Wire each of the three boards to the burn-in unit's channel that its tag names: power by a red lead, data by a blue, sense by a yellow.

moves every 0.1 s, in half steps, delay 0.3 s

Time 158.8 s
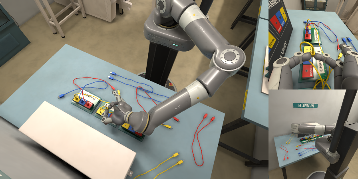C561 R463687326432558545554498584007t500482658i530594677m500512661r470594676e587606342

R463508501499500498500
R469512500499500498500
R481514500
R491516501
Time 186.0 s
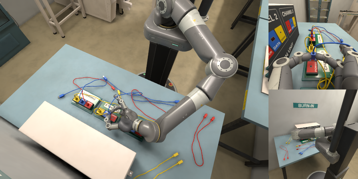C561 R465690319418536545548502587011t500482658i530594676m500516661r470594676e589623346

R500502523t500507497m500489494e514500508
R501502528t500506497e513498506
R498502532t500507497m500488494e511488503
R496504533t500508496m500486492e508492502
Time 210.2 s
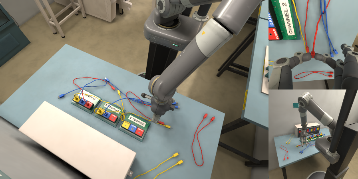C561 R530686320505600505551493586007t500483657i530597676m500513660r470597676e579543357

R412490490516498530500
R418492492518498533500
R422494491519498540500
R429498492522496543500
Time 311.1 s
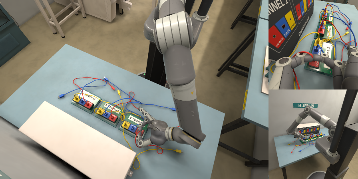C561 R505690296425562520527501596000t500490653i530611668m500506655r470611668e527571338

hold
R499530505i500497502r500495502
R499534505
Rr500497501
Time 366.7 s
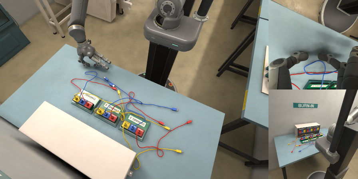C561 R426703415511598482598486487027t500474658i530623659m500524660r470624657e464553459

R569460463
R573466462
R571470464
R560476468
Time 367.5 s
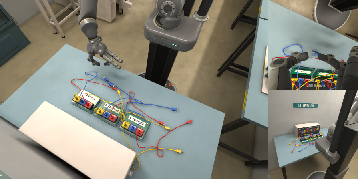C561 R451687402511598482598487486027t500474658i530623659m500524660r470624657e477533450

hold
R500500500
hold
R502498499
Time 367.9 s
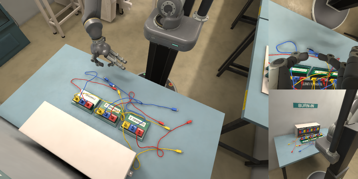C561 R455685399511598482598486487027t500474658i530623659m500524660r470624657e478531449

R502490496501492506500
R504484491505484516500
R506486487509476523500
R508492486510468529500
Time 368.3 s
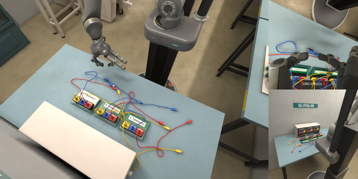C561 R455684399509598483599490491027t500474658i530623659m500524660r470624657e479530448

R506494487505470527500
R506492487499478522500
R505494490494480518500
R508494486492480517500
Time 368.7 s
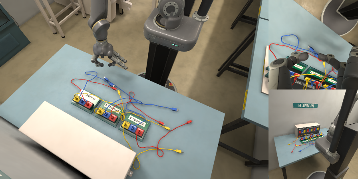C561 R456682396494599488599507510027t500474658i530623659m500524660r470624657e485522432

R508494479486478516500e518490456
R509492473481474511500e507496481
R511492472478474506500e493504519
R510494470476474503500e480510547
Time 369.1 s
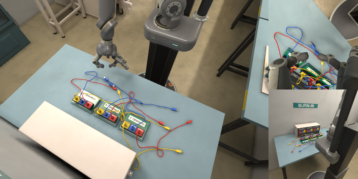C561 R457681391483596477594523527027t500474658i530623659m500524660r470624657e490519421

R508494471478472499500e475516562
R507496473482472494500e475518548
R503498477488474491500e480514517
R501500483493474493500e487510487
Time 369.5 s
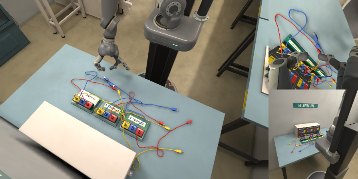C561 R460679385489590459586529541027t500474658i530623659m500524660r470624657e487520429

R502500485495472491500e490508469
R501500486499468491500e491510454
R499502487505460490500
R501502486512454488500
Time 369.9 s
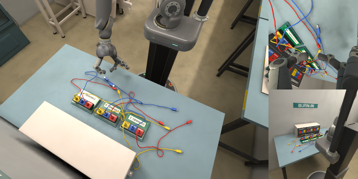C561 R461679381502588453579527555027t500474658i530623659m500524660r470624657e484523427

R501504486520452488500
R499504487524450490500
R500504488524456490500
R499508491520466495500
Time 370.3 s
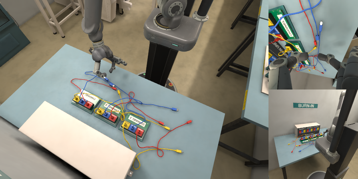C561 R461679378524591465558515580027t500474658i530623659m500524660r470624657e483526413

R500516496512480497500
R501518497
R502512499
hold
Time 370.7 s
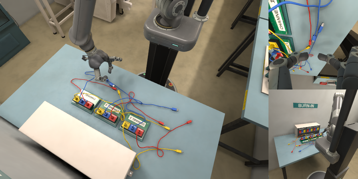C561 R461682377535593487535500594027t500474658i530623659m500524660r470624657e483530399

hold
hold
hold
R500520500503502505500i500502498m500499500
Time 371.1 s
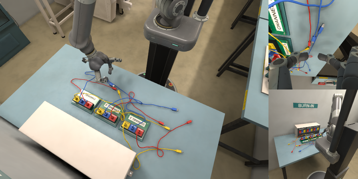C561 R461683377535593487536500593027t500474658i530623659m500524660r470624657e482531399

R503544501506504510500t500502499i500501499m500496499r500498502
R504564500510508517500t500500499i500502498m500499500r500501500
R505572501514512522500t500503499i500502498m500496499r500499501
R505570501511510519500t500501500i500504496m500501500r500501499
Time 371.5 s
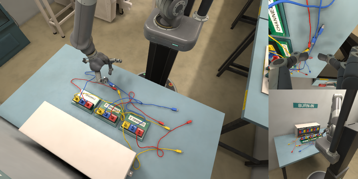C561 R461687377532594488537499593026t500474658i530622660m500523660r470624657e481533396

R505560501507506515500
R501546502503504510500m500502501r500504496
R500530500i500505496r500504496e483522499
R500516500
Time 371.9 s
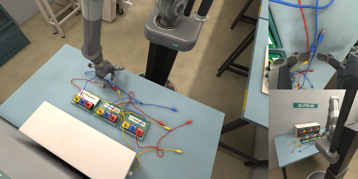C561 R462703377519598494543497590023t500475658i530621660m500522660r470622660e478541388

R500504500500500500500i500503497r500504496
hold
hold
Rt500499501
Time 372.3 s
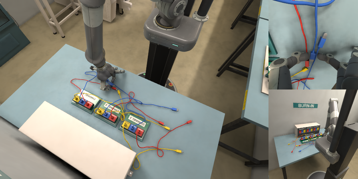C561 R462707378517598494544497590024t500475657i530625657m500523660r470622659e476544388

hold
hold
hold
hold
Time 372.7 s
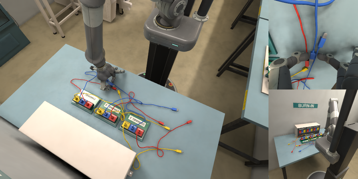C561 R462707378517598494544497590024t500475658i530625657m500523660r470622659e476544388

Rt500505500m500495500r500503497
hold
Rm500495500
Rt500504500m500495500
Rm500495500
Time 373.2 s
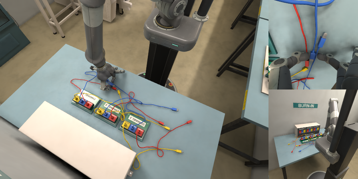C561 R462707378517598494544497590019t500478658i530625657m500520660r470621660e476544388

Rt500498500m500494499
Rm500494499
Rt500501499i500499501m500497498r500503497
Rt500504499i500496503m500495497r500501499
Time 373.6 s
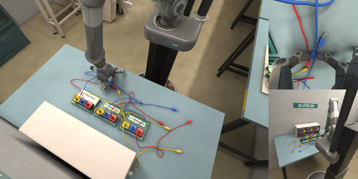C561 R462707378517598494544497590014t500479658i530625657m500516661r470621660e476544388

Rt500507498i500493506m500492496r500497502
Ri500493506m500491495r500494505
Ri500492506r500493505
Ri500492506r500495504
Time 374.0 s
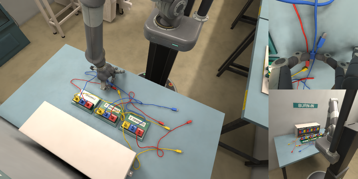C561 R462707377517598494544497590013t500479658i530621659m500516661r470619662e476544388

Ri500492506r500496503
R499498498i500492505r500494504
R499492498i500492505r500497502
R499486498i500492505
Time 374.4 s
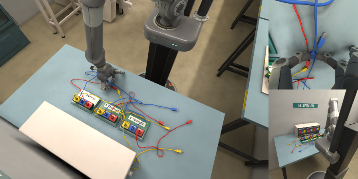C561 R462707378517598495544497590012t500480658i530615665m500516661r470611668e476544388

R500482500i500492505r500499501
R501482502i500492505r500498501
R501486502i500492505
R500492500i500491504r500499500
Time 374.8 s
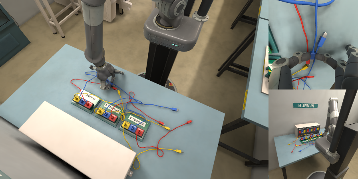C561 R462703377517598495544497590012t500480658i530606670m500516661r470608671e478541388

Ri500493503r500498501
Ri500495502r500497502
Rr500495502
R500498500r500497502
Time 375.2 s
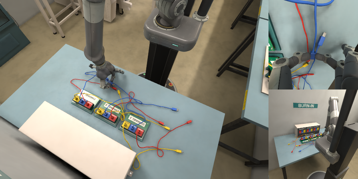C561 R462702377517598494544497590012t500480658i530597675m500516661r470605672e479540388

R501496502500496500500t500507496m500488493
R503490505500488500500t500508496m500487493r500497501
R509488511500476500500r500499500
R516492518501464502500e516490488
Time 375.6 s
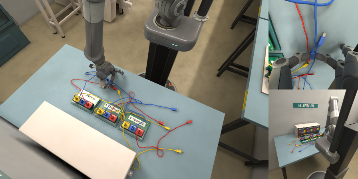C561 R462702378517598495543497590012t500480658i530595676m500515661r470602674e479539388

R523496526501460502500r500498501e518492484
R529500532500460500500e514494489
R531504535500460500500e508498490
R529506536502460499500r500498501e507500489
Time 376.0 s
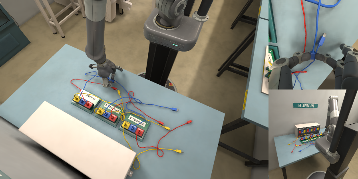C561 R466700382517598499520497598011t500480658i530595676m500515660r470600674e482537387

R526514531502468499500e498508489
R521524522502482499500e489518490
R512526516r500499500e486522492
R504524507e485520495
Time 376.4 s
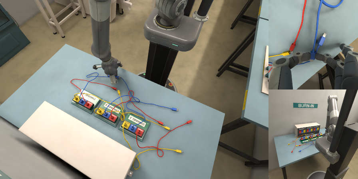C561 R472702389517598504491497600011t500480658i530595676m500515660r470597676e483538385

R504520502499500498500t500506497i500502500m500490494r500502499e482518501
Rt500499499i500506497m500499497r500514492e477514516
Rt500491500i500513493m500510499r500520488
Rt500488502i500517490m500513500r500520487
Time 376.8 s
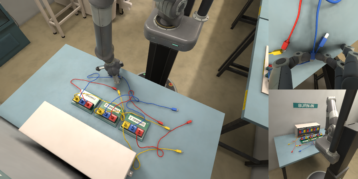C561 R473705391516598508488494599011t500480658i530598674m500515660r470596676e483541381

Rt500489501i500518488m500514501r500517487
Rt500494500i500513491m500508501r500511491
R500500500i500512490m500503500r500507494
Ri500510492
